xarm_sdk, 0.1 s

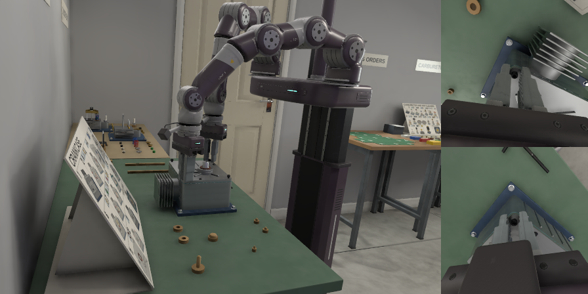R 402 -41 113, -1 0 -100, -60 80 0, 16. L 578 104 113, 0 0 -100, 5 -100 0, 16. Base. Camera 1048 922 426, -57 -79 -23, -82 56 8
right.set_servo_cartesian([401.7, -41.3, 113.0, 180.0, -0.5, -143.4])
right.set_gripper_position(149)
left.set_servo_cartesian([577.9, 103.9, 112.6, 180.0, -0.1, 3.0])
left.set_gripper_position(149)
base.move(0.0, 0.0, 0.0)

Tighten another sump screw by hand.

right.set_servo_cartesian([402.0, -41.2, 113.2, 179.9, -0.5, -142.3])
right.set_gripper_position(212)
left.set_servo_cartesian([577.5, 103.7, 112.4, 180.0, -0.1, 4.0])
left.set_gripper_position(212)
base.move(0.1, 0.0, 0.0)
